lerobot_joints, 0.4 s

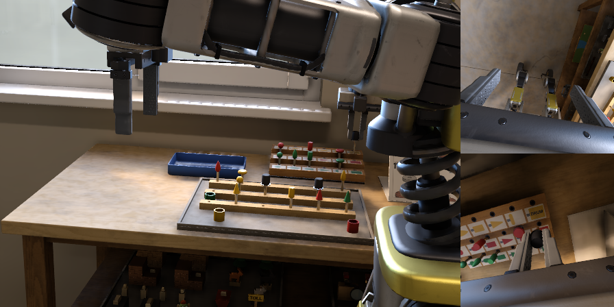R joints 74 116 -114 65 -68 55 -148, 52 -743 113, 1 -9 -100, -100 0 -1, 18. L joints 101 27 -86 104 -79 96 -102, 399 64 314, 0 0 -100, 0 -100 0, 110. Torso joints 461. Base. Camera 148 847 502, 14 -95 -28, -99 -16 4
{"right_j1.pos": 74.3, "right_j2.pos": 116.3, "right_j3.pos": -113.7, "right_j4.pos": 65.3, "right_j5.pos": -68.0, "right_j6.pos": 55.1, "right_j7.pos": -147.8, "right_grip.pos": 16, "left_j1.pos": 100.6, "left_j2.pos": 27.0, "left_j3.pos": -85.8, "left_j4.pos": 103.8, "left_j5.pos": -78.6, "left_j6.pos": 96.3, "left_j7.pos": -102.2, "left_grip.pos": 100, "t1.pos": 460.9, "forward.pos": 0.0, "left.pos": 0.0, "turn_left.pos": 0.0}

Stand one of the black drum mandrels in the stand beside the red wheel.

{"right_j1.pos": 76.0, "right_j2.pos": 115.0, "right_j3.pos": -117.1, "right_j4.pos": 63.2, "right_j5.pos": -66.5, "right_j6.pos": 53.6, "right_j7.pos": -149.2, "right_grip.pos": 9, "left_j1.pos": 100.7, "left_j2.pos": 27.0, "left_j3.pos": -85.9, "left_j4.pos": 103.8, "left_j5.pos": -78.5, "left_j6.pos": 96.4, "left_j7.pos": -102.2, "left_grip.pos": 100, "t1.pos": 460.9, "forward.pos": 0.2, "left.pos": 0.0, "turn_left.pos": 0.0}
